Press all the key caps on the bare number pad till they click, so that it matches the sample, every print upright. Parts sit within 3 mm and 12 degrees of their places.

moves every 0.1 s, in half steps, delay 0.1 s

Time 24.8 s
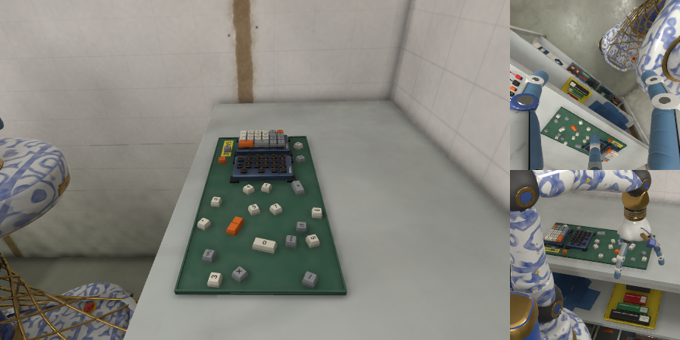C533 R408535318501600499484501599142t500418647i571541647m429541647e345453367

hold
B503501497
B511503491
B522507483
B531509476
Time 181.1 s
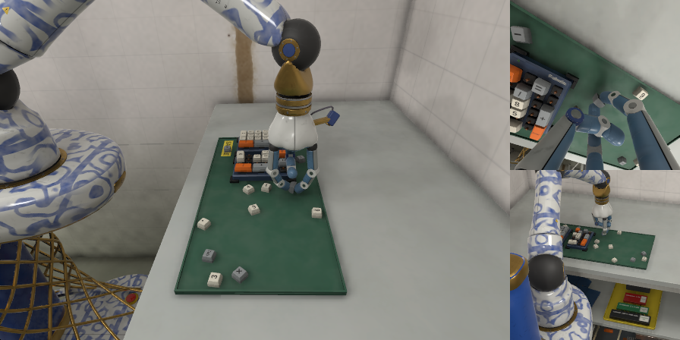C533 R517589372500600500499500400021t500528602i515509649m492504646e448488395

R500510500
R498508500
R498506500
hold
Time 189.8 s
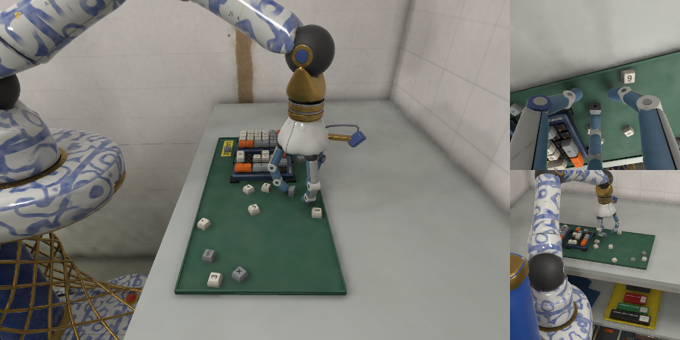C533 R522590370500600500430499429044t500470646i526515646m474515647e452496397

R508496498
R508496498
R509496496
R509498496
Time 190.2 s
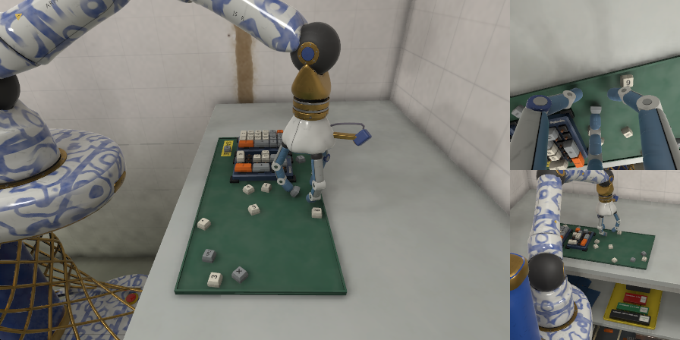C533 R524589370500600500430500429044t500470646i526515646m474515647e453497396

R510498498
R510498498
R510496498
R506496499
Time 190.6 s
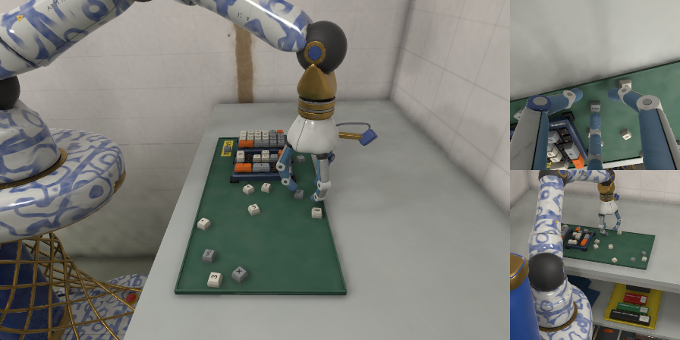C533 R526589369500600500430499429044t500470646i526515646m474515647e454499395

hold
hold
hold
R498494500
R496486501
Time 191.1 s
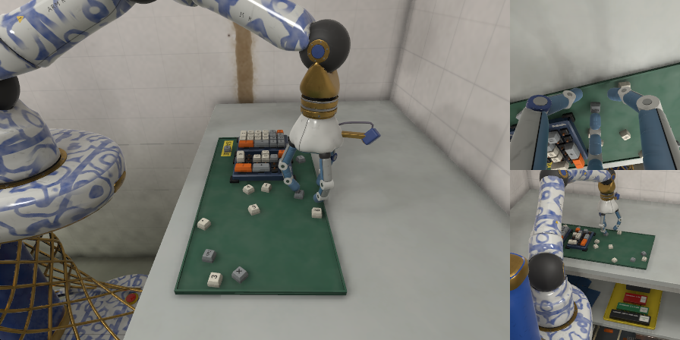C533 R526588369500600500430500429044t500470646i526515646m474515647e454498395

R494484501
R490488502
R484494504
R481496505
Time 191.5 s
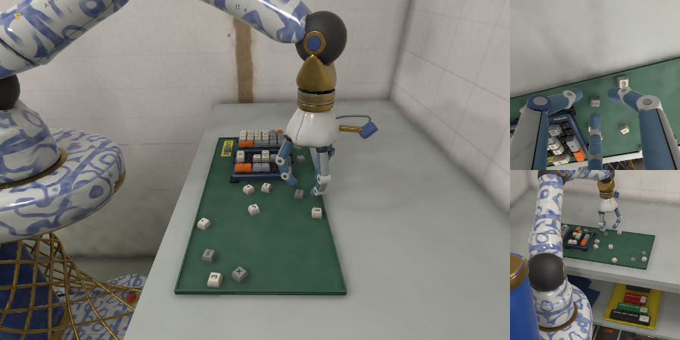C533 R524586369500600500430500428044t500470646i526515646m474515647e452495396

R482498504
R488500503
hold
R498498500
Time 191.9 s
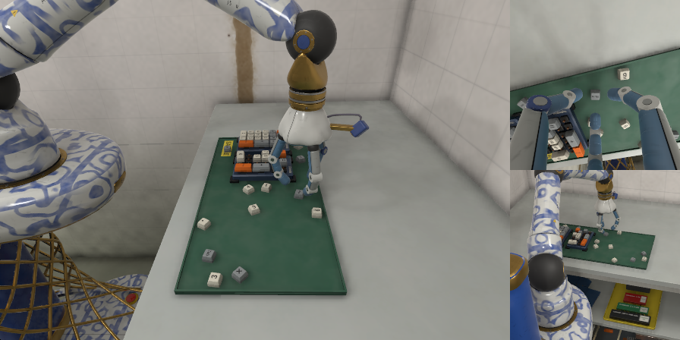C533 R522585370500600500430500428044t500470646i526515646m474515647e450493397

hold
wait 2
R500500500502496500500t500501500i499500500m501499499
R500500498502492500500t500503499i496498499m505496498
R500500498500484500500t500502500i499499500m502498500
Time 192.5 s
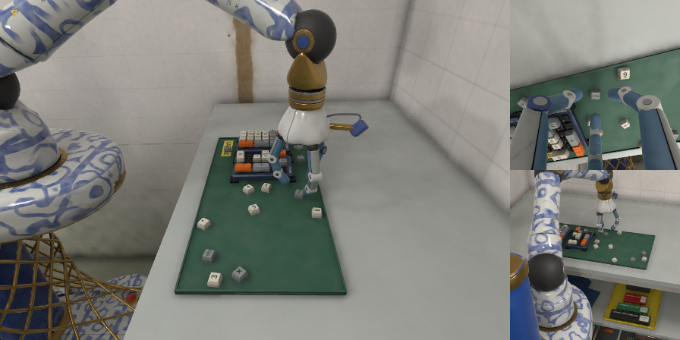C533 R522585370500600500432500427043t500471646i526515646m475515646e450493397

R500500498500476500500i499499500m502499500
R500500498500476500500t500505499i494496498m506497498
R499502496500480500500t500501500i499500500m501500500
R500504498500488500500t500504499i495497499m505497499
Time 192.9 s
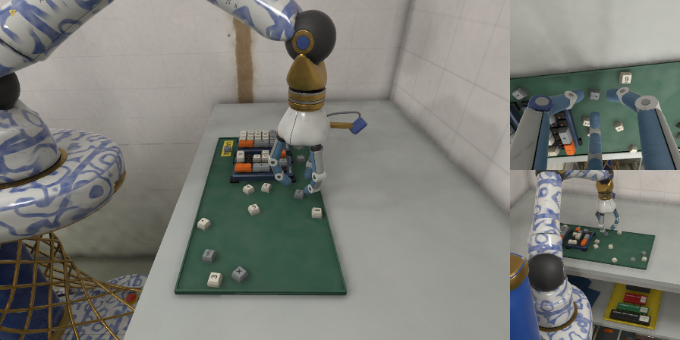C533 R522586370500600500444500417034t500474646i522512645m480512645e450492395

R500508500500494500500t500499501i502501502m497502502
R500508500
R500506500t500498501
Ri501501500m498501500
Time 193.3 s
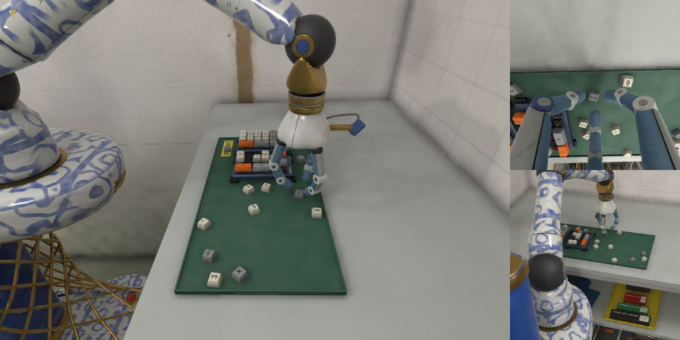C533 R522587369500600500448500415035t500474646i522513647m478513647e451493395

hold
hold
R500510500t500505500i496498500m504497500
R500520500500502500500
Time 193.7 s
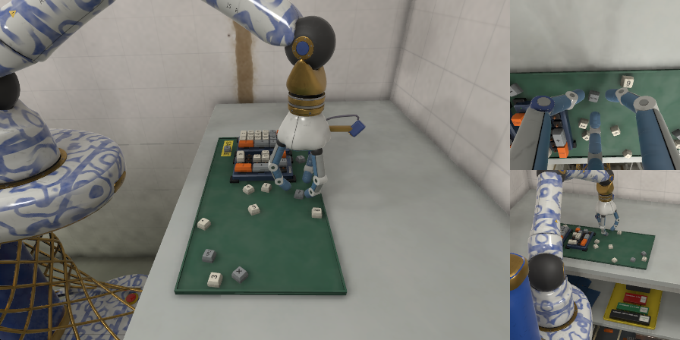C533 R522588370500600500448500415036t500475647i522513647m478513647e451493395

R500518500t500505500i496497500
R500510500t500505500i496497500m505498500
R500504500t500505500i496497500m504498500
Rt500505500i495498500m505498500
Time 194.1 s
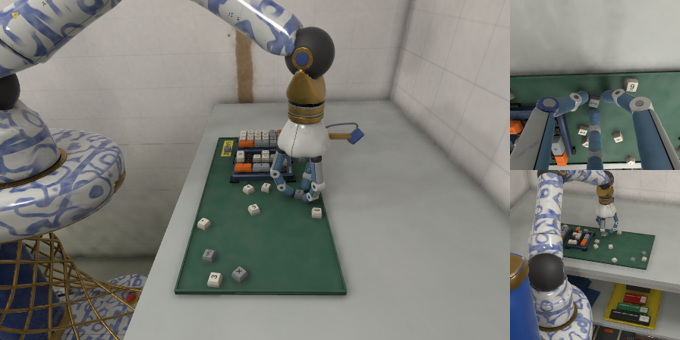C533 R522591370500600500447500415023t500482647i517510647m483510647e452495395

Rt500505500i495498500m504497500
R500500498t500505500i495498500m504497500
Rt500505500i495497500m505497500
Rt500502499i497498498m504498498
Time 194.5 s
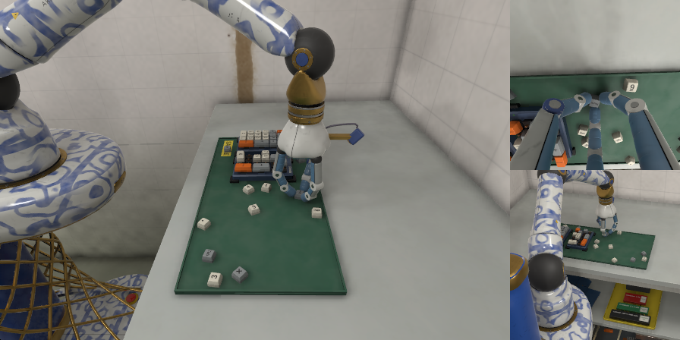C533 R522591370500600500447500415014t500486648i513508648m486508648e452495395

Rt500503498i496497497m505498497
R500498500
R500492500i496498498
R500482500t500503498m504498498
R500474500
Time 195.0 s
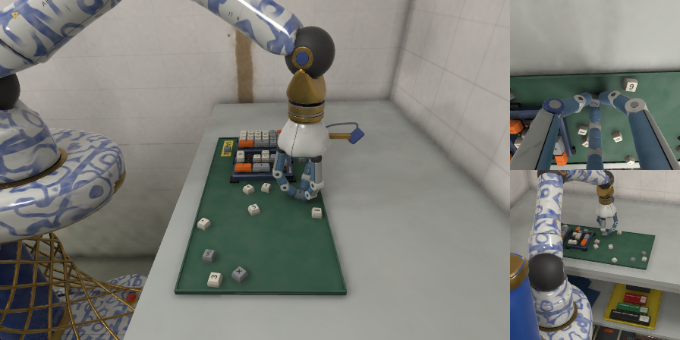C533 R522590369500600500447500415014t500486647i513507647m487508647e451494395

R500468500e493492506
R499466502500496502500
R498472507500486502500
R498482507500472500500
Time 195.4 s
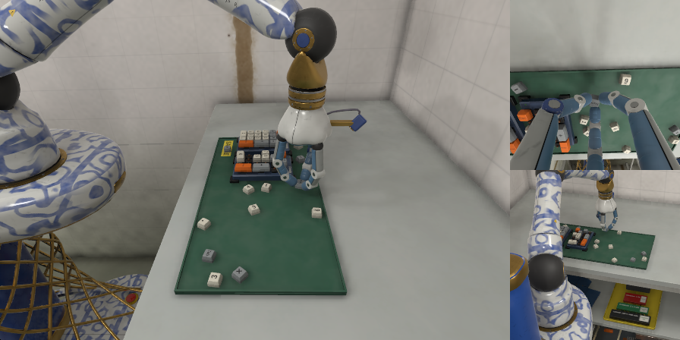C533 R522583370500600500450500414014t500486646i513508647m487508647e449491396

R495490514500454500500
R492496518500440502500
R492498525500428502500
R490498527500420502500
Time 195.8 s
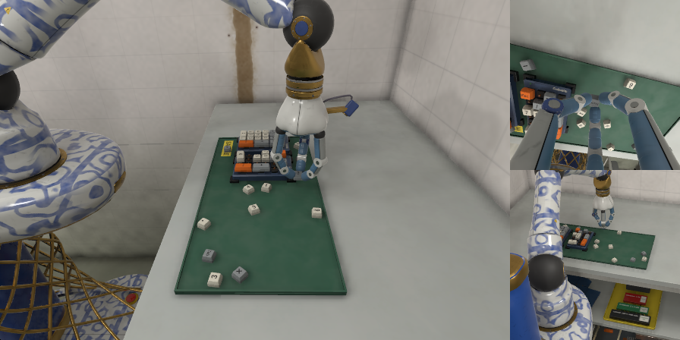C533 R520581373500600500485500401014t500486646i513508647m487508647e447488395

R488500528500418502500
R490500527502418500500
R490500527502418501500
R490500527500418502500
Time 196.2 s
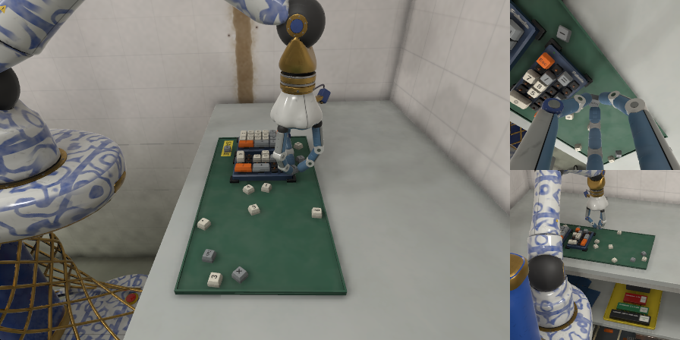C533 R518581379500600500546500411014t500486646i513508647m487508647e445484393

R490500527500416502500
R488500526502416501500
R490500525502418501500
R490500527500418500500
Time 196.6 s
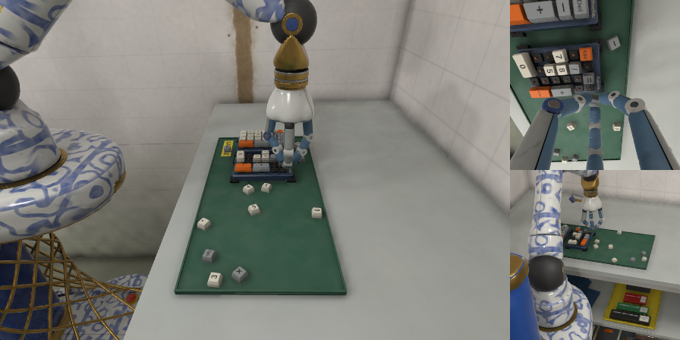C533 R516581385500600500590500457014t500486646i513508647m487508647e443482391

R490500529500416500500
R490500527502416501500e495492497
R490500525502418501500e495494497
R488500528500418502500e494494493
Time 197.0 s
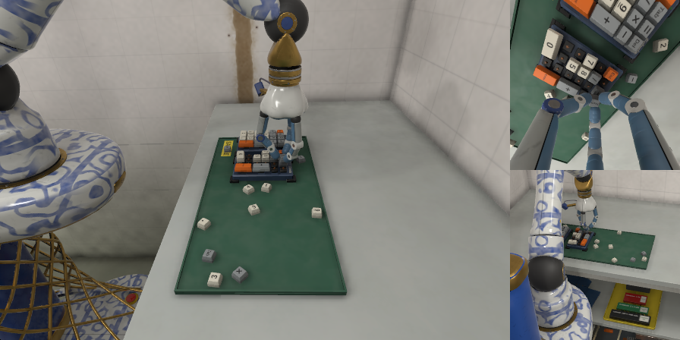C533 R514581391500600500598500519014t500486646i513508647m487508647e441480390

R490498527500416502500
R490500527500416502500
R490500525500420500500
R492500525502426500500
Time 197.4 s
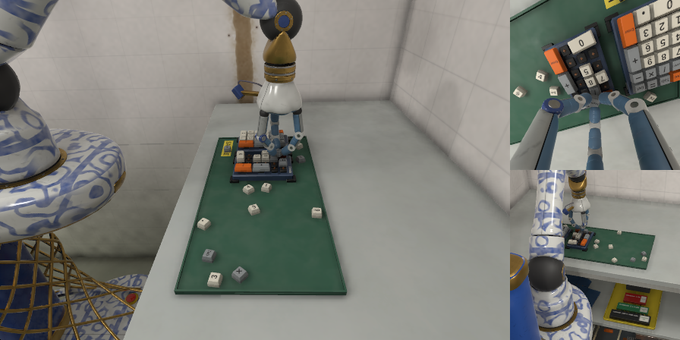C533 R511581397499600500567500574014t500486646i513508647m487508647e441478388

R493500520502440501500
R494500516500454502500
R496500509500470500500
R499500504500484500500
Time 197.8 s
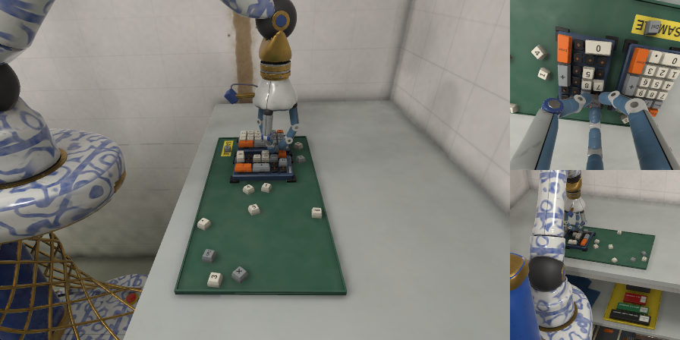C533 R510581401500600500531500595014t500486646i513508647m487508647e440478387

hold
hold
hold
R500502498500500500500
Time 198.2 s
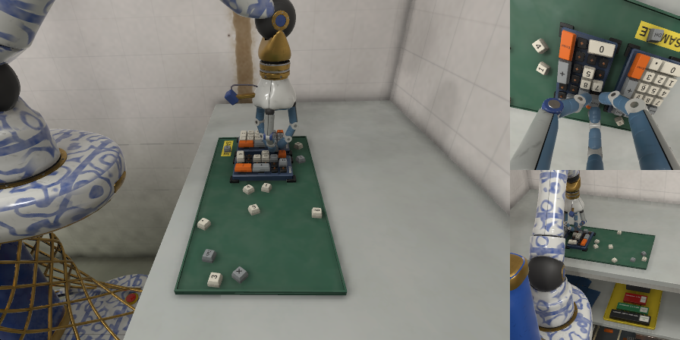C533 R510581402499600500527500596014t500486646i513508647m487508647e441478387

R498504499500498500500
R498506499
R500504498
hold
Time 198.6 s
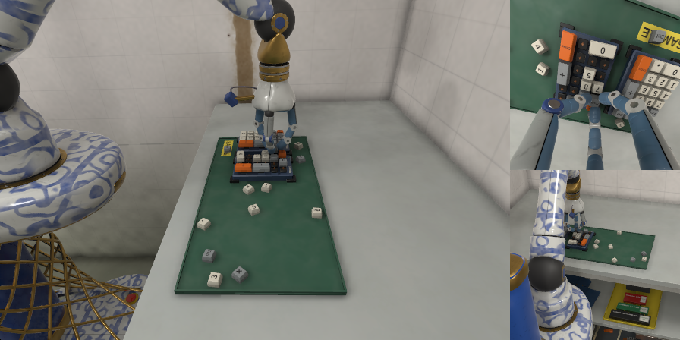C533 R509582401499600500526500597014t500486646i513508647m487508647e441478386

R500500500
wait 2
Rt500501500i497499499m502499499
R500498500t500500499i499500500m501500500
Rt500499500i501500500m499500500
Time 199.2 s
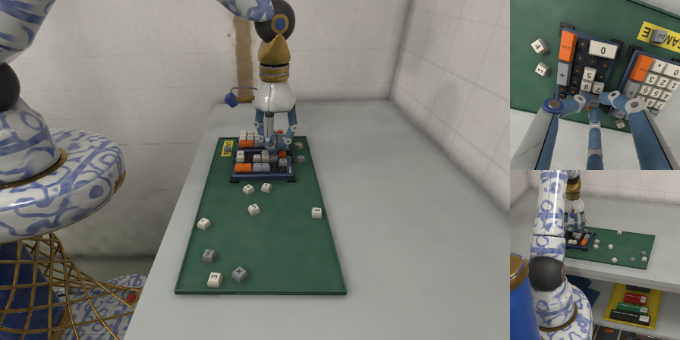C533 R509582401499600500526500597015t500485646i514508647m486508647e441478386

R500498500t500498500i502501500m498501500
Rt500498500i502501500
Rt500497500i502501500m498502500
hold
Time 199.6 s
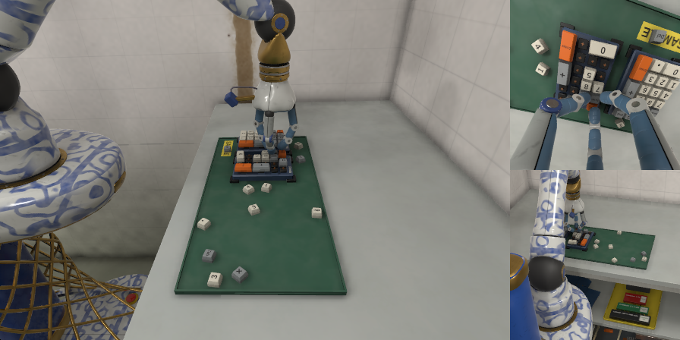C533 R509582401499600500526500597020t500483646i516509647m484509647e441478386

Rm499501500
R500498500
R500496500t500499500
R500496500
hold
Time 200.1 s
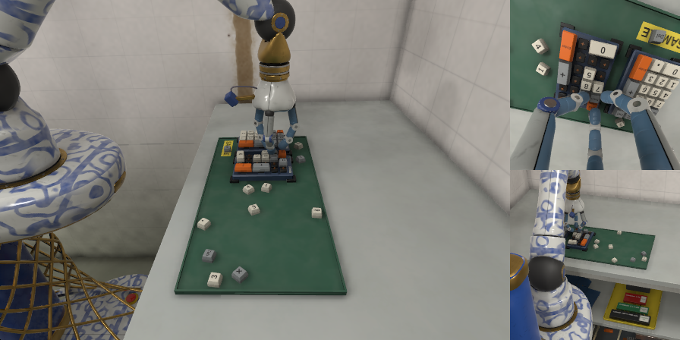C533 R510582401500600500526500597022t500481646i516509647m484510647e441478386

R500498500
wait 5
Rt500504501i495497500m505497500
R502500500
Rt500505500i494497500m505497500
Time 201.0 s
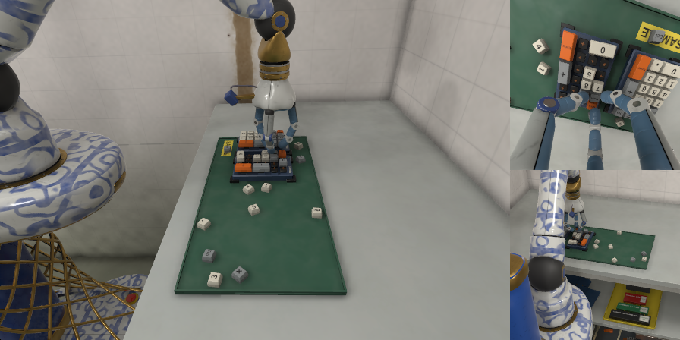C533 R510581401500600500526500597018t500482647i515508647m485509647e441478386

R502502500t500506499i494497499m505497499
R500502500500500498500t500506499i494497499m505497499
Rt500505500i495497500m505497500
R500502500t500504500i495497500
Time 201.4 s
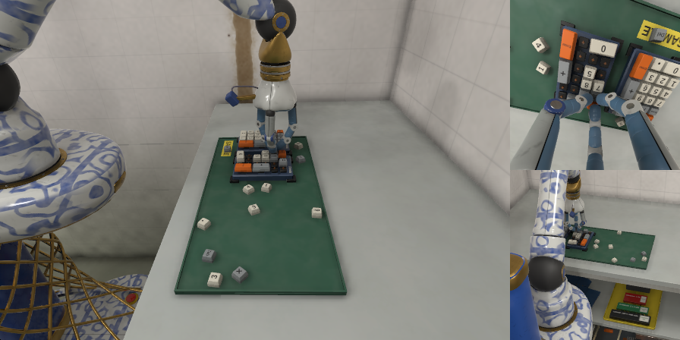C533 R510582401500600500526500597004t500489646i508505647m491505646e441478387

R500506500t500504500m504497500
R500510500t500505500m504498500
R500514498t500504498i494497497m505497497
R500516498m506497496
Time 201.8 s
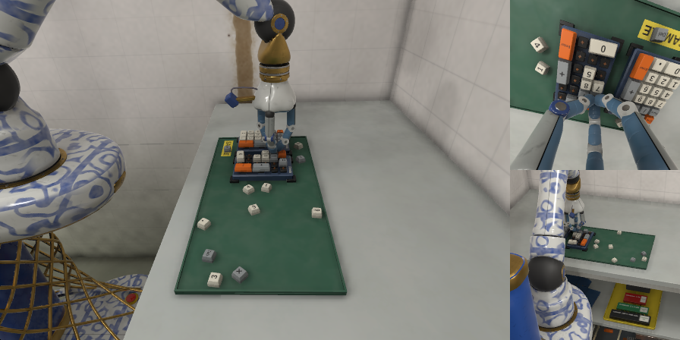C533 R510583401500600500526500597000t500492648i506503648m492504648e441479387

R500516498t500505496i492495495m508496494
Rt500508495i489494493m512494492
Rt500509495i488493493m513493492
R500514498t500510495i488493493m514492492
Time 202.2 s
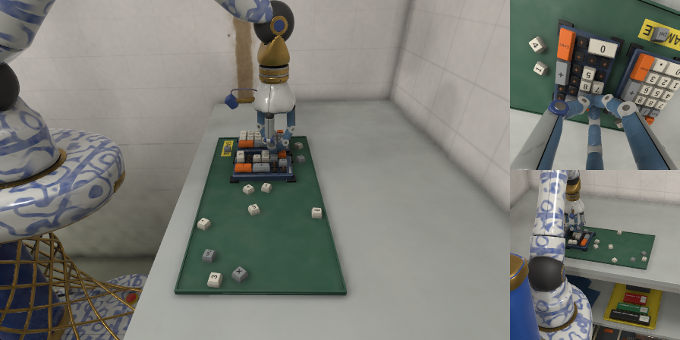C533 R510583401501600500526500597000t500492646i504502646m492504647e441479387

Rt500511495i487493492m515492491
R500512498
R500504498t500504496i494497495m508496494
R498496499t500491499i508505500m495504498
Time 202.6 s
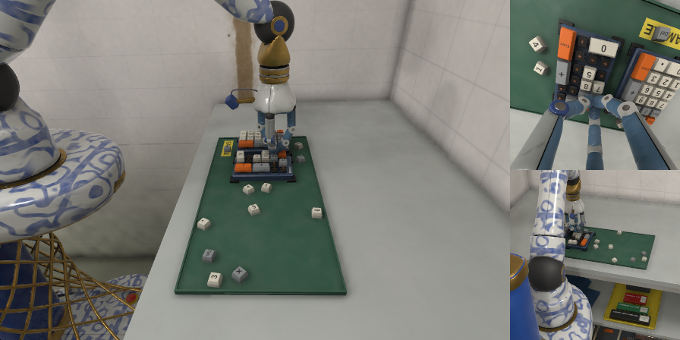C533 R510583401501600500526500597000t500492647i504503646m492504647e441479386

R496490493500504502500t500484500i517510501m486509500
R492488483500510500500t500483502i517510502m485509501
R484492461500520500500t500489501
R474498436500534500500
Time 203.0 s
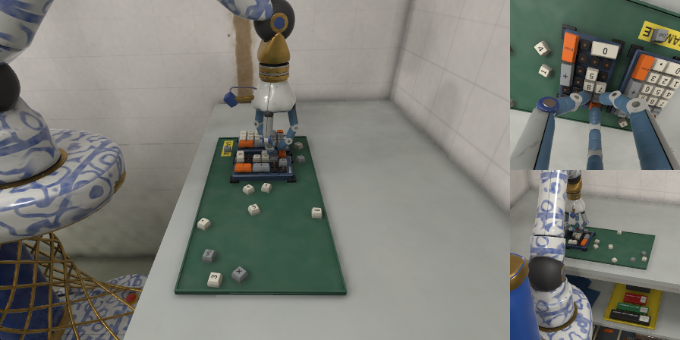C533 R509581398500600500531500595030t500476647i519511647m481511646e439476385

R464498410500548500500
R455500391500556500500
R454500384500560500500
R454498384500562502500
